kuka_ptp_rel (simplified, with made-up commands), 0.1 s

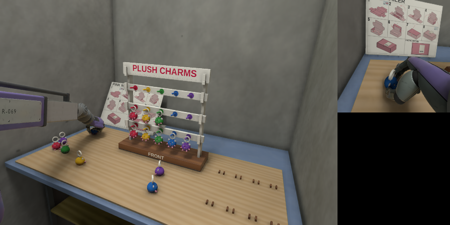R joints -30 73 231 -23 -29 74, 785 406 37, 17 47 -87, 95 -32 1, 31, tips 15 24 121, 24 71 123, 6 70 122, -8 29 70, -16 31 60. Torso joints 695. Base. Camera 16 -500 515, 84 46 -30, 49 -87 4

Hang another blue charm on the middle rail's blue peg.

PTP_REL {A1 0.18, A2 0.51, A3 -14.3, A4 -2.53, A5 -1.10, A6 3.05}
GRIP(16.5)
SET_ring({ring_x 0.1, ring_y -0.3, ring_z -1.1})
SET_little({little_x -0.6, little_y 0.1, little_z -1.6})
